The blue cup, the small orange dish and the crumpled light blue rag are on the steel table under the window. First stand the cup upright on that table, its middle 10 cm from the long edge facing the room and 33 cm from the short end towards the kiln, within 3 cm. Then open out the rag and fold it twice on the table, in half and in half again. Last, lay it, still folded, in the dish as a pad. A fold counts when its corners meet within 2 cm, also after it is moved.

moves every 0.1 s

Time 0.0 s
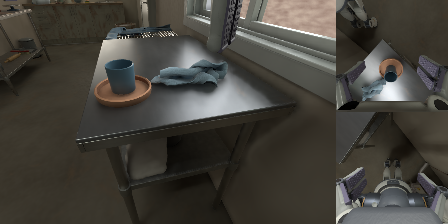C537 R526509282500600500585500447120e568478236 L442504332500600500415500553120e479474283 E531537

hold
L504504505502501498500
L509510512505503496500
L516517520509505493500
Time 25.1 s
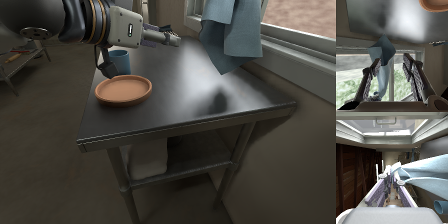C537 R546463371488497599499600503003e546482248 L497521350564531570426500567056e397525307 E531537

hold
hold
hold
hold
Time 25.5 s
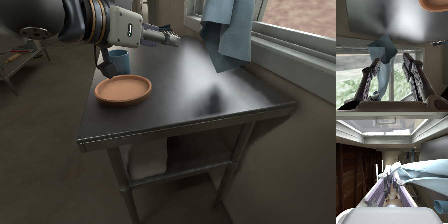C537 R546463371488497599499600503003e546482248 L497521350564531570426500567056e397525307 E531537

hold
hold
hold
hold
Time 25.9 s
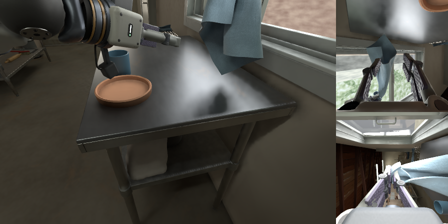C537 R546463371488497599499600503003e546482248 L497521350564531570426500567056e397525307 E531537

hold
hold
hold
hold
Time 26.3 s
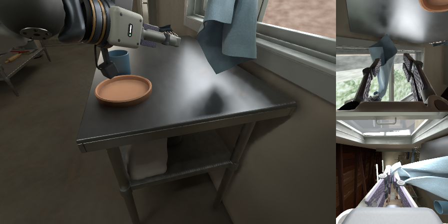C537 R546463371488497599499600503003e546482248 L497521350564531570426500567056e397525307 E531537

hold
hold
hold
hold
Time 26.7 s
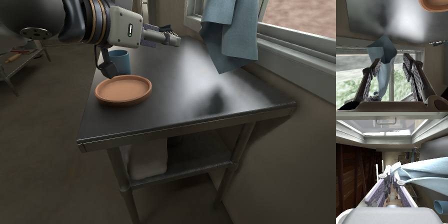C537 R546463371488497599499600503003e546482248 L497521350564531570426500567056e397525307 E531537

hold
hold
hold
hold
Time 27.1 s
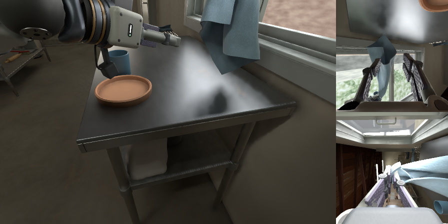C537 R546463371488497599499600503003e546482248 L497521350564531570426500567056e397525307 E531537

hold
hold
hold
hold
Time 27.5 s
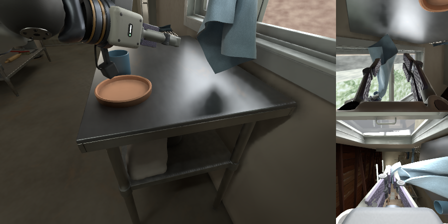C537 R546463371488497599499600503003e546482248 L497521350564531570426500567056e397525307 E531537

hold
hold
hold
hold
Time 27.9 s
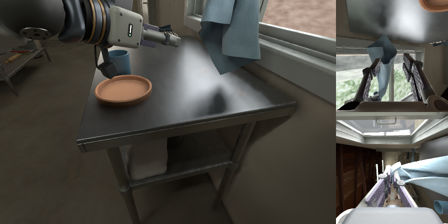C537 R546463371488497599499600503003e546482248 L497521350564531570426500567056e397525307 E531537

hold
hold
hold
hold
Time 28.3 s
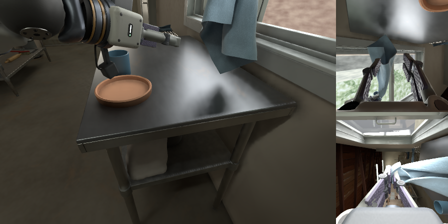C537 R546463371488497599499600503003e546482248 L497521350564531570426500567056e397525307 E531537

hold
hold
hold
hold
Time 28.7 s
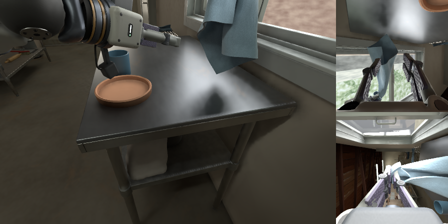C537 R546463371488497599499600503003e546482248 L497521350564531570426500567056e397525307 E531537

hold
hold
hold
hold
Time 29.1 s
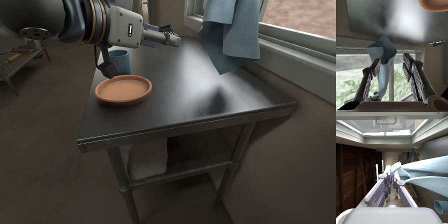C537 R546463371488497599499600503003e546482248 L497521350564531570426500567056e397525307 E531537

hold
hold
hold
hold
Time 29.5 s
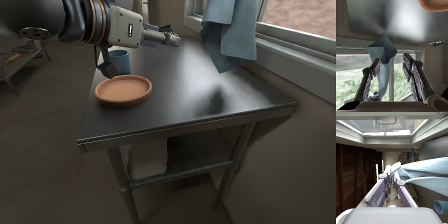C537 R546463371488497599499600503003e546482248 L497521350564531570426500567056e397525307 E531537

hold
hold
hold
hold
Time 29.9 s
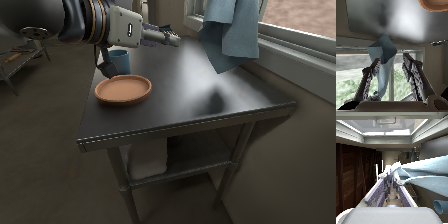C537 R546463371488497599499600503003e546482248 L497521350564531570426500567056e397525307 E531537

hold
hold
hold
hold
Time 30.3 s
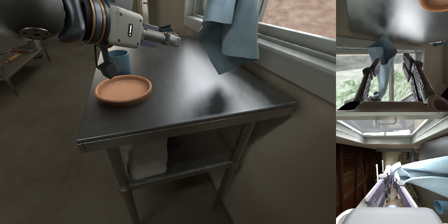C537 R546463371488497599499600503003e546482248 L497521350564531570426500567056e397525307 E531537

hold
hold
hold
hold
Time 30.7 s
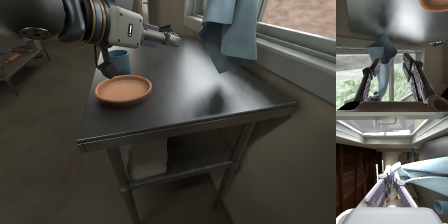C537 R546463371488497599499600503003e546482248 L497521350564531570426500567056e397525307 E531537

R500499500501500496500e504500500
R500499499501501491500e505499499
R500499499501501487500
R500498499501501485500
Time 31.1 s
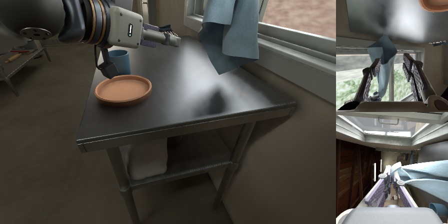C537 R546463370489497599510599504003e547481248 L497521350564531570426500567056e397525307 E531537

R500498499502501483500
R500498498502501482500
R501498498502502481500
R501498499502502481500
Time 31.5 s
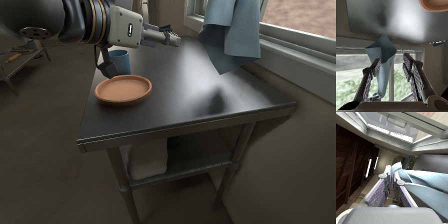C537 R546462370490498599535594506003e547481248 L497521350564531570426500567056e397525307 E531537

R500499499501502481500
R500499499501502482500
R500498498502502481500
R500499498502501481500
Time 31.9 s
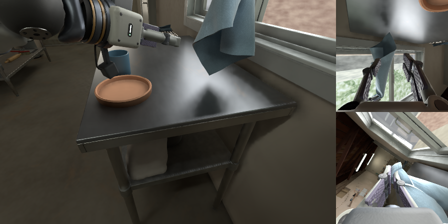C537 R546461369492499600558581506003e546480247 L497521350564531570426500567056e397525307 E531537

R500498499501501482500
R501498499501501482500
R500498499502502481500
R500499498502502481500
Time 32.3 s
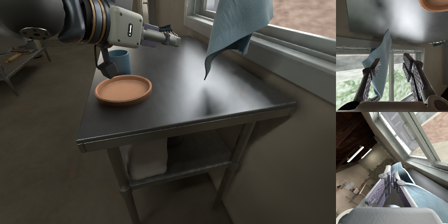C537 R547461369494499600578563506003e546480247 L497521350564531570426500567056e397525307 E531537

R500499498502502481500
R501498499502502481500
R501498499502501481500e505499499
R500499499501501482500
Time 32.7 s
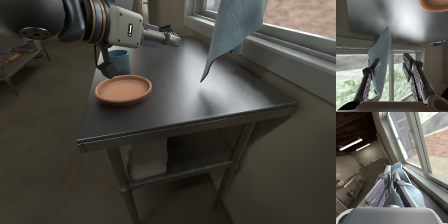C537 R547460368496498600592539505003e546479246 L497521350564531570426500567056e397525307 E531537

R501499498501502482500e506499498
R500499499502502482500
R500498499502501483500
R500498499501501485500
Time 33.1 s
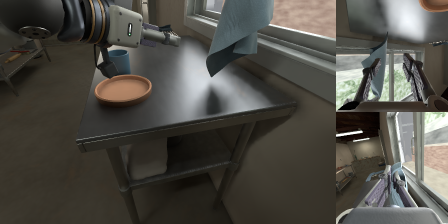C537 R547460368497497600599516503003e547479245 L497521350564531570426500567056e397525307 E531537

R501499498501501487500
R500500499501501489500e504498498
R501499500501501493500
R500499500500500497500
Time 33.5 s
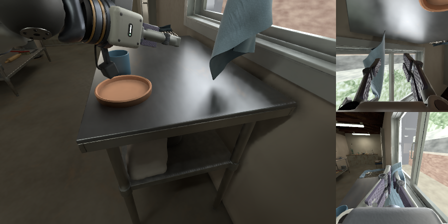C537 R547459367499496600600501501003e548478245 L497521350564531570426500567056e397525307 E531537

hold
hold
R500500500
hold
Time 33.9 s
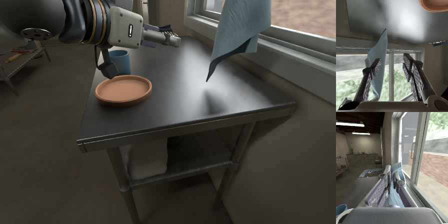C537 R547459367498497600600500502003e549478245 L497521350564531570426500567056e397525307 E531537

hold
hold
hold
hold
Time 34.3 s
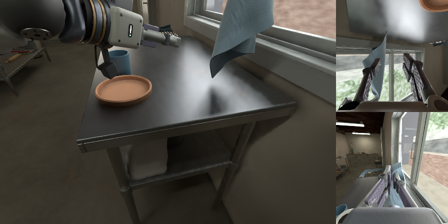C537 R547460367498497600600500502003e549479245 L497521350564531570426500567056e397525307 E531537

hold
hold
hold
hold
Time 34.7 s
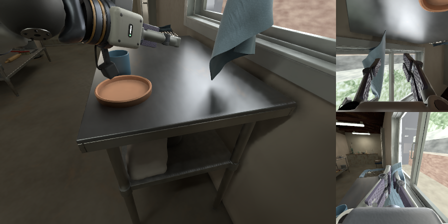C537 R547460367498497600600500502003e549479245 L497521350564531570426500567056e397525307 E531537

hold
hold
hold
hold
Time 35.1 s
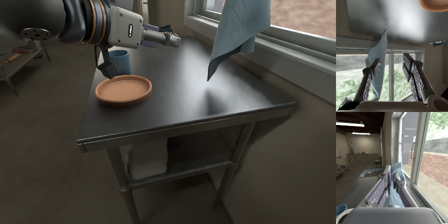C537 R547460367498497600600500502003e549479245 L497521350564531570426500567056e397525307 E531537

hold
hold
hold
hold
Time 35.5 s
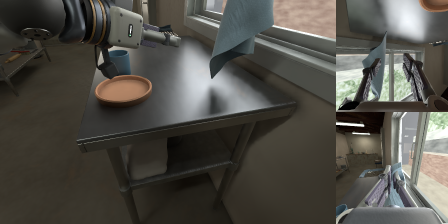C537 R547460367498497600600500502003e549479245 L497521350564531570426500567056e397525307 E531537

hold
hold
hold
hold
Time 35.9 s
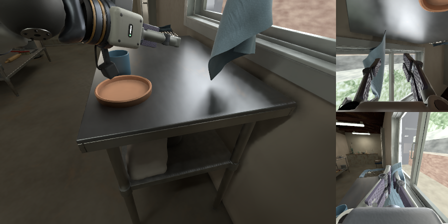C537 R547460367498497600600500502003e549479245 L497521350564531570426500567056e397525307 E531537

hold
hold
hold
hold
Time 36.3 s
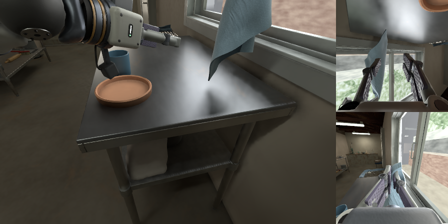C537 R547460367498497600600500502003e549479245 L497521350564531570426500567056e397525307 E531537

hold
hold
hold
hold
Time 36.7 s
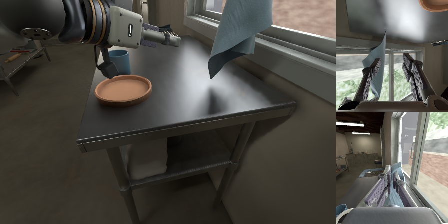C537 R547460367498497600600500502003e549479245 L497521350564531570426500567056e397525307 E531537

hold
hold
hold
hold
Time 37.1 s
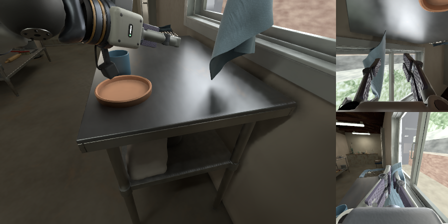C537 R547460367498497600600500502003e549479245 L497521350564531570426500567056e397525307 E531537

hold
hold
hold
hold
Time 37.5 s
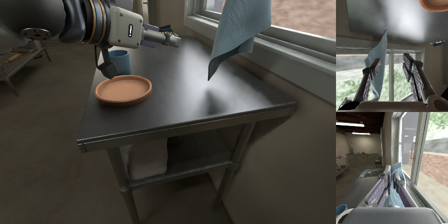C537 R547460367498497600600500502003e549479245 L497521350564531570426500567056e397525307 E531537

hold
hold
hold
hold
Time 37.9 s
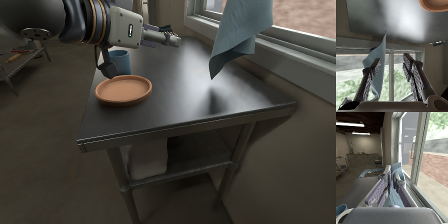C537 R547460367498497600600500502003e549479245 L497521350564531570426500567056e397525307 E531537

hold
hold
hold
hold
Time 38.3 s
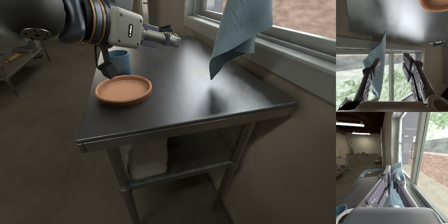C537 R547460367498497600600500502003e549479245 L497521350564531570426500567056e397525307 E531537

hold
hold
hold
hold
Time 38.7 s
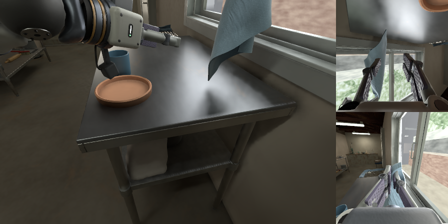C537 R547460367498497600600500502003e549479245 L497521350564531570426500567056e397525307 E531537

hold
hold
hold
hold
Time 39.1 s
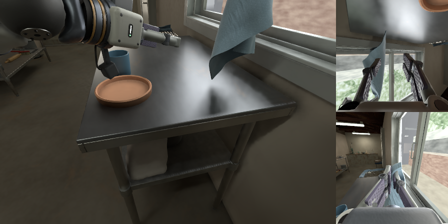C537 R547460367498497600600500502003e549479245 L497521350564531570426500567056e397525307 E531537

hold
hold
hold
hold
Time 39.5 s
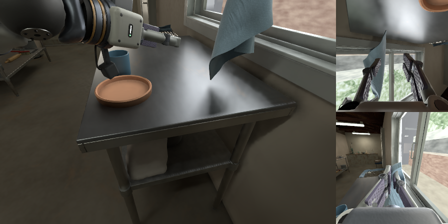C537 R547460367498497600600500502003e549479245 L497521350564531570426500567056e397525307 E531537

hold
hold
hold
hold
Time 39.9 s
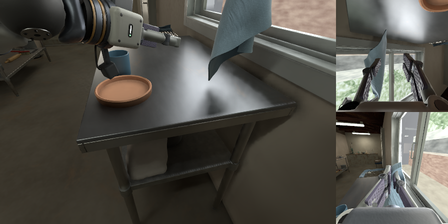C537 R547460367498497600600500502003e549479245 L497521350564531570426500567056e397525307 E531537

hold
hold
hold
R500500500500500505500
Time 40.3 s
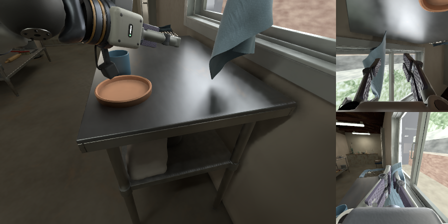C537 R547460367498497600600500502003e549479245 L497521350564531570426500567056e397525307 E531537

R500500500500500512500
R500500500500500519500
R500500500499499523500
R500500500499499528500e502501500
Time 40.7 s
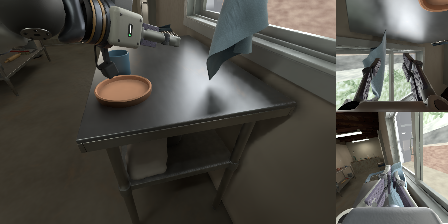C537 R547460367498497600597524502003e548478245 L497521350564531570426500567056e397525307 E531537

R500500500499499532500
R500500500499499536500
R499499500499499540500e501500500
R500500500498499542500
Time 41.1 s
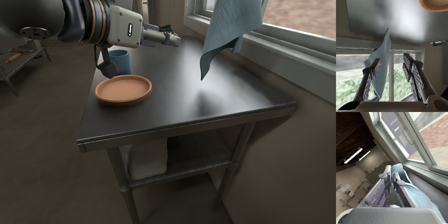C537 R547459367499497600574568503003e548478245 L497521350564531570426500567056e397525307 E531537

R501500500498498544500
R500500500498498545500
R500500500499499546500e500500500
R500500500499499546500
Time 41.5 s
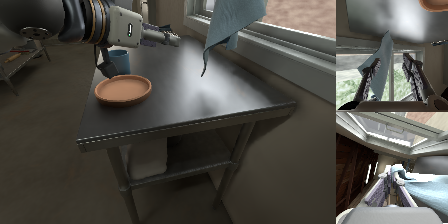C537 R547459367498497600519598503003e548479245 L497521350564531570426500567056e397525307 E531537

R500500500498499546500
R500499500498499546500e500500500
R499499500499499545500
R500500500499499544500
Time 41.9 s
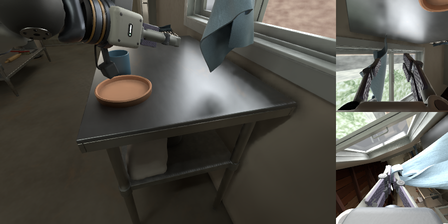C537 R547459367498497600455589502003e548479245 L497521350564531570426500567056e397525307 E531537

R500501500499498541500
R500500500499499538500e502500500
R500500500498499535500
R500500500498499531500
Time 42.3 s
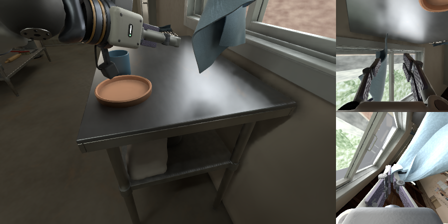C537 R547460368498497600415553500003e548479245 L497521350564531570426500567056e397525307 E531537

R500500500499499527500
R500499500500500522500
R500500500500500517500
R500500500500500509500
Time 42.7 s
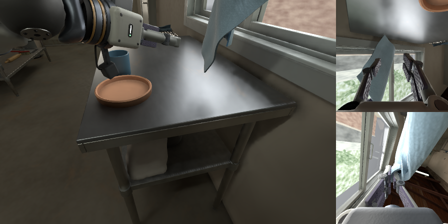C537 R547460368498497600403524499003e548478245 L497521350564531570426500567056e397525307 E531537

hold
hold
hold
hold
